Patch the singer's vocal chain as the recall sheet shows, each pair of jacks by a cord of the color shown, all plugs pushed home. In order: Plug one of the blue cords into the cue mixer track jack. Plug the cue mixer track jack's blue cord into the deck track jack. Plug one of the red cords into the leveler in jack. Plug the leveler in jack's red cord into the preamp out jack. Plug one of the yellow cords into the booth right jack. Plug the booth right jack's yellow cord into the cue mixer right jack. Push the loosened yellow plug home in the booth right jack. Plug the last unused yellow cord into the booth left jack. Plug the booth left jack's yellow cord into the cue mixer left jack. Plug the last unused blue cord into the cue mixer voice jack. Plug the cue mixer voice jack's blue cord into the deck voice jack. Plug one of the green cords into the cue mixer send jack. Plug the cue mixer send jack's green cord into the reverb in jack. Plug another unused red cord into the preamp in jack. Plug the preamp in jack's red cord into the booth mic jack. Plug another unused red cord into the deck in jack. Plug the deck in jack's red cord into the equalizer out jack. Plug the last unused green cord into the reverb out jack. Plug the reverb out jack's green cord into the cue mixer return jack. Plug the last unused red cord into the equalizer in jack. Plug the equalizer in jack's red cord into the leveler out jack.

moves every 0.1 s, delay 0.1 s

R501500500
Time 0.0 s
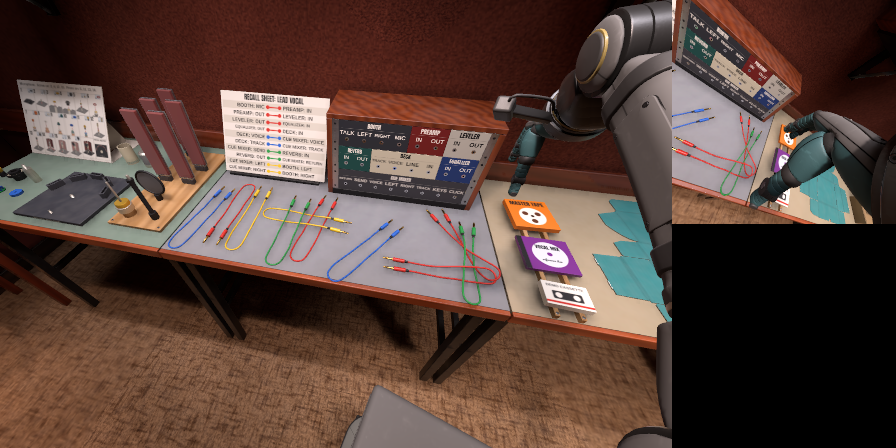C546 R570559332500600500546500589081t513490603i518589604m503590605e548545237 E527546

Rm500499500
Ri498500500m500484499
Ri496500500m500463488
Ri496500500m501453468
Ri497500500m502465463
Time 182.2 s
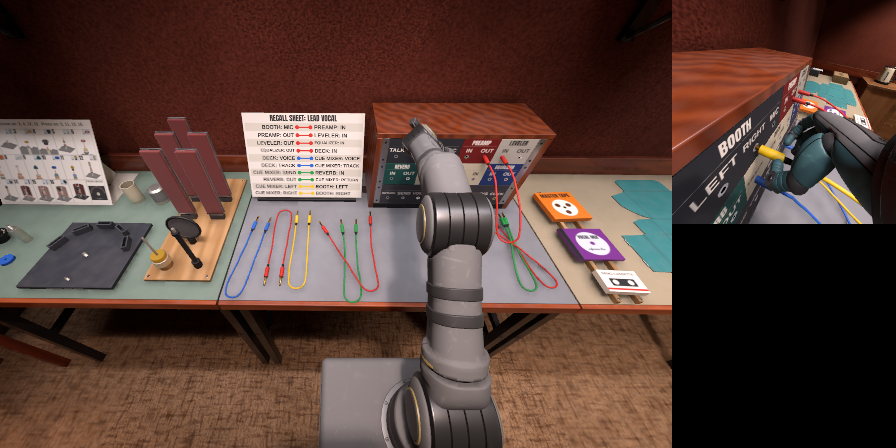C549 R573618411500581559600500500014t514521591i514558591m505537562e539567305 E500549

R500505503
hold
R500502501
hold
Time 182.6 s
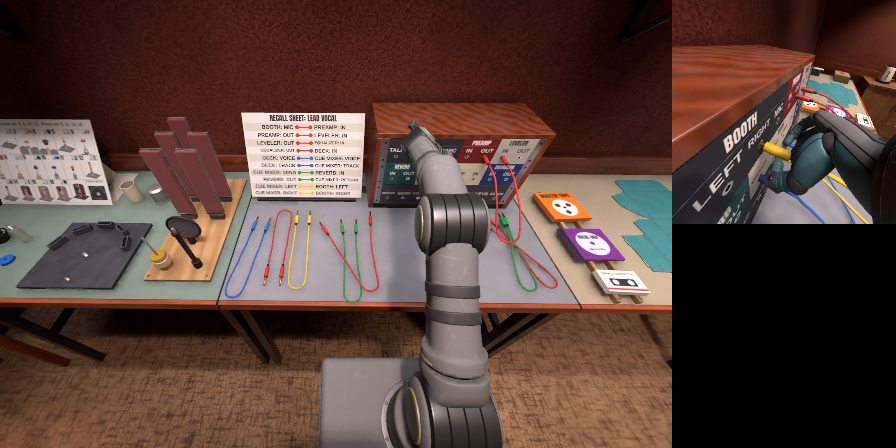C549 R573620413500581559600500500014t514521591i514558591m505537562e539569306 E500549

hold
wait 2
Rt501505500i501495500
hold
Ri500495500
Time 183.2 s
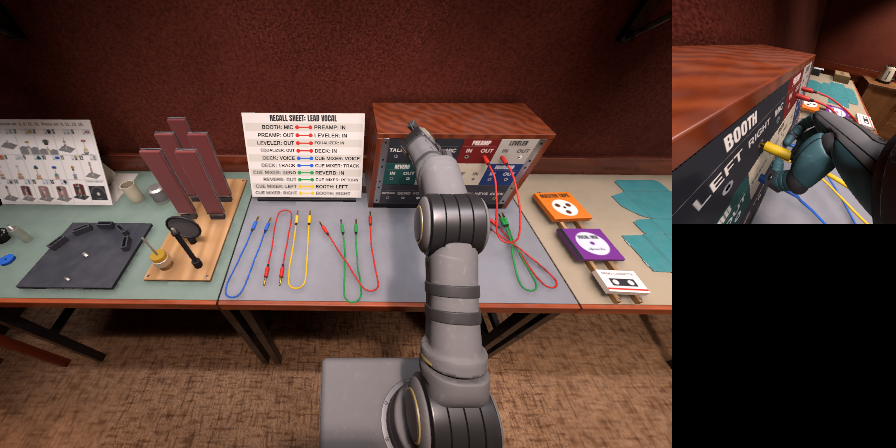C549 R573620413500581559600500500010t514523591i515555592m505537562e539569306 E500549

Ri500495500
Rt500501500i500495500
Rt500502500i501495500
Rt500497500i501495500
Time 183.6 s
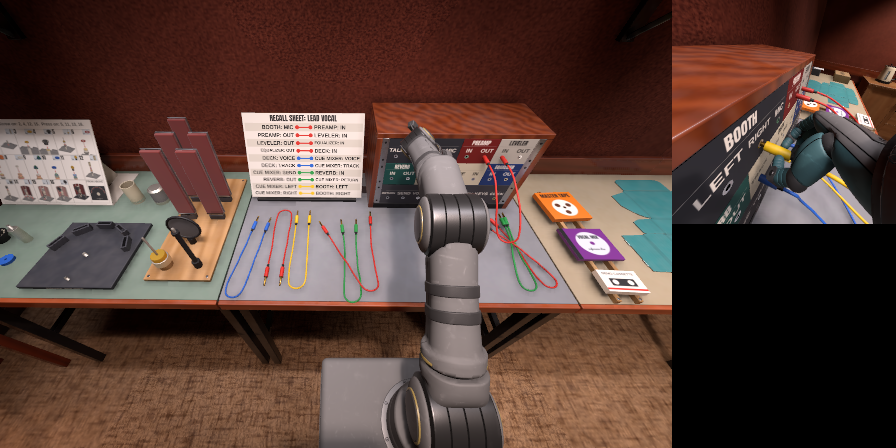C549 R573620413500581559600500500005t515526591i515550592m505537562e539569306 E500549

Rt500502498i501496498
Rt501511494i502489493m500500498
Rt502520489i503483487m500500497
Rt502516492i503485490
Rt502515493i503486491m500500497
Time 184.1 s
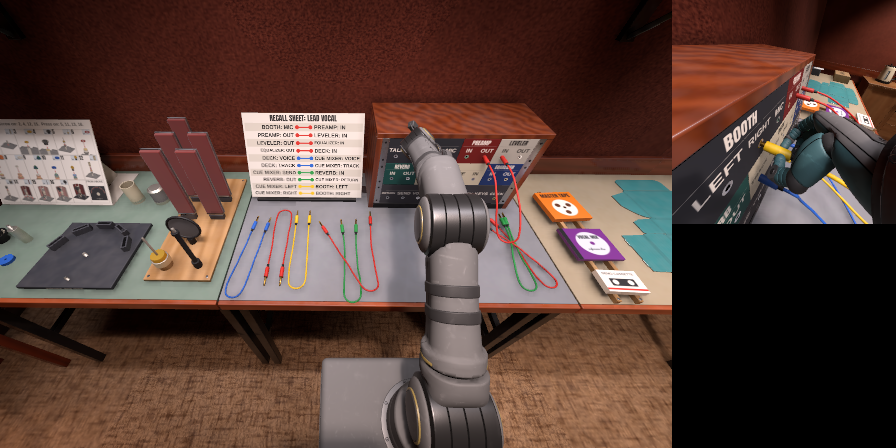C549 R573620413500581559600500500002t515528589i516547591m505537560e539569306 E500549

Rt502517492i503484490
Rt502513494i503487493m500500497
Rt501509496i502490495
Rm500500498
Rm500500498
hold
Rm500500498
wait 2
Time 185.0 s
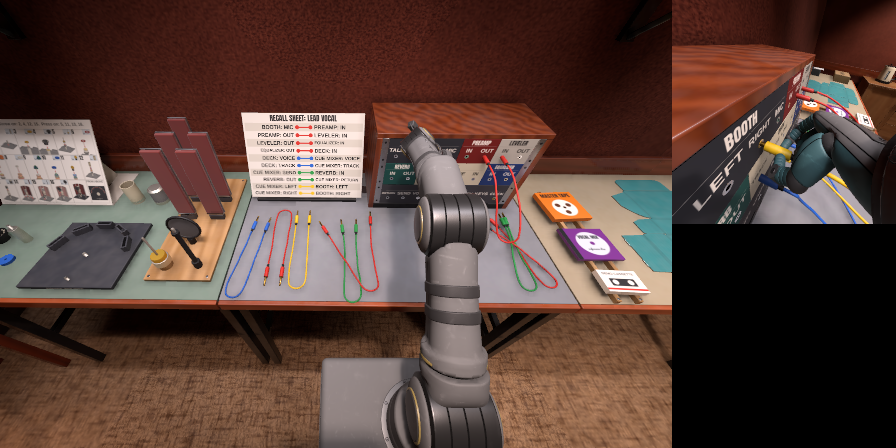C549 R573620413500581559600500500002t515528590i515547592m505537554e539569306 E500549

R501500501
R501500503
R501500505
R500500507t502512494i503488493m500501499
R500500510t502514493i503486491
R500500512t503516492i504485490
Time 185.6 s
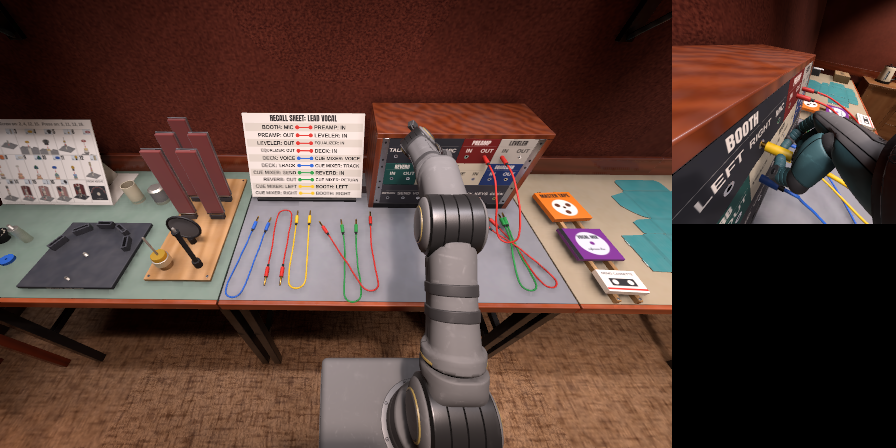C549 R573620414500581559600500500002t514528590i515547592m505537553e539570307 E500549

R500501514t504517490i504483488
R500501514t504519489i504481486
R500501513t505520488
R500500511
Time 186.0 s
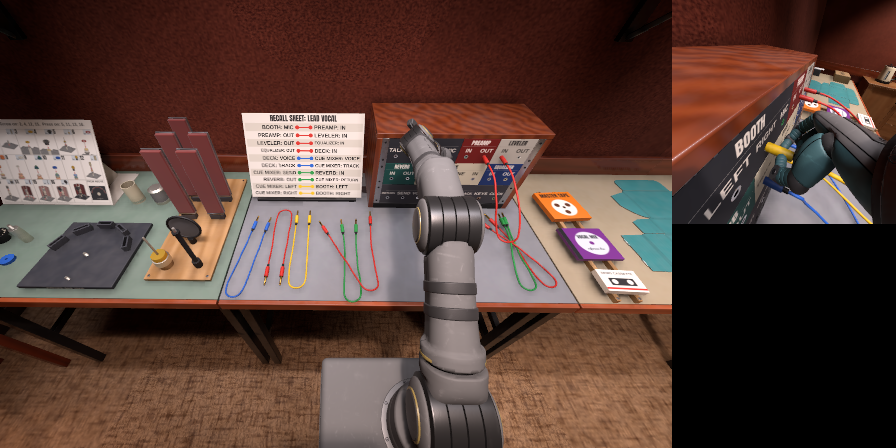C549 R573620416500581559600500500002t513528589i515547591m505538552e539573310 E500549

Rt505520489
hold
hold
hold
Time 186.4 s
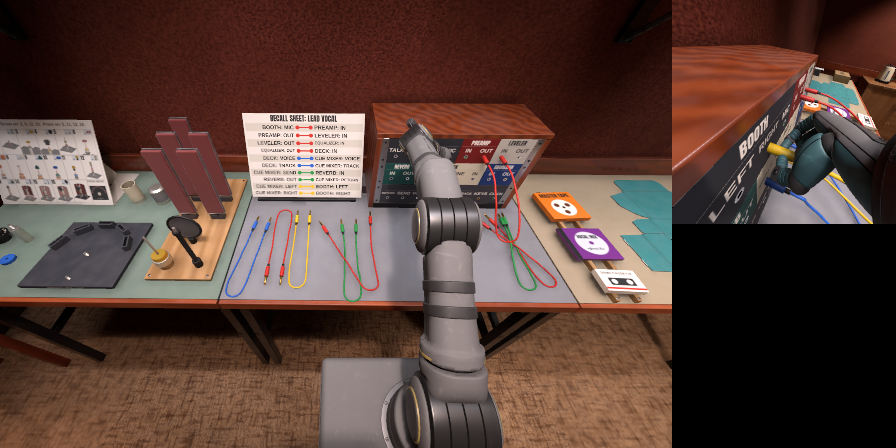C549 R573620417501581559600500499001t512529589i515547591m505538552e540574311 E500549

R500500506
R500500502
R500500500
R500501499
R500500499
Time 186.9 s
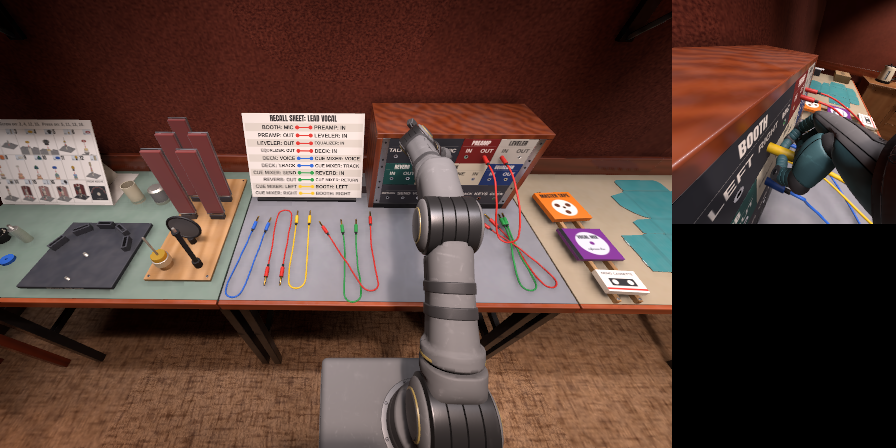C549 R573620416500580559600500500001t513529589i516547592m505538552e539573309 E500549

hold
R500500500500500500500
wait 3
Rt502515491i503484489
Rt501505498i501494497
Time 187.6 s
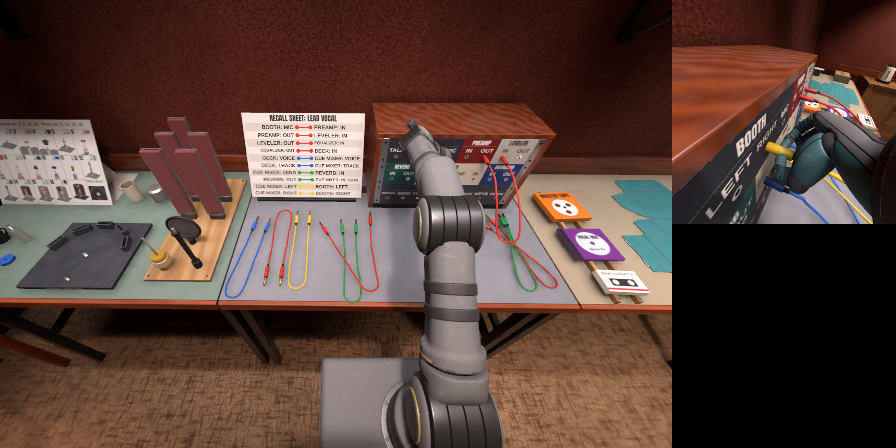C549 R573620415500580560600500500001t513529589i516547592m505538552e539572308 E500549

Rt500499500i500501500
Rt500499500
Rt500498500i500501500
Rt500498500i500502500
Rt500494500i499507499m500500502
Rt500492500i498510499m500499505
Rt501496501i499507500
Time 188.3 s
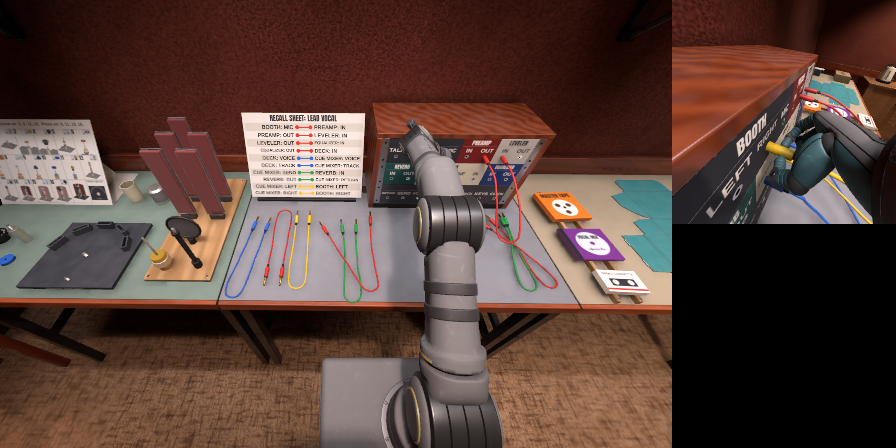C549 R573620415500580560600500500008t513525590i515552592m505538553e539572308 E500549

Ri500502500m500500505
Rm500500503
Ri500499500m500500503
Rm500500504
Rm500500504
Rm500500505
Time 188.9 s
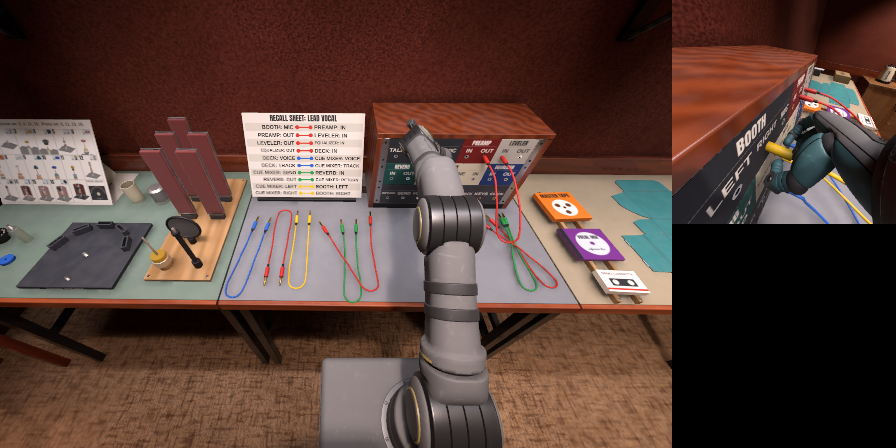C549 R573620415500580560600500500014t514521591i514558592m505536559e539572308 E500549

R501499500m500500505
R502496497m500501506
R502491493
R502485487
R501479476m500500499
